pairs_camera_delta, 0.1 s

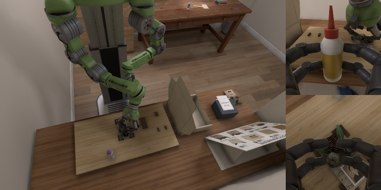R -96 208 873, -27 91 32, -93 -33 16, 11, tips 18 -15 128, 18 13 127, -18 19 130, -18 -19 130. L -33 27 960, 32 87 -37, -94 24 -23, 31, tips 19 21 131, 18 -26 130, -18 -25 131, -18 22 131. Base. Camera 899, 6 -57 -82

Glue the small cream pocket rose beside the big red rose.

R: position x=-1 y=+8 z=+13 grip=-1 thumb thumb_x=+0 thumb_y=+0 thumb_z=+0 index index_x=+0 index_y=+0 index_z=+0 middle middle_x=+0 middle_y=-6 middle_z=-2 ring ring_x=+0 ring_y=+6 ring_z=-2 | L: position x=+0 y=+0 z=+0 grip=-14 thumb thumb_x=+0 thumb_y=-11 thumb_z=-5 index index_x=+3 index_y=+13 index_z=-5 middle middle_x=+3 middle_y=+12 middle_z=-5 ring ring_x=+3 ring_y=-8 ring_z=-3 | base forward=+0 left=+0 turn_left=+0.0
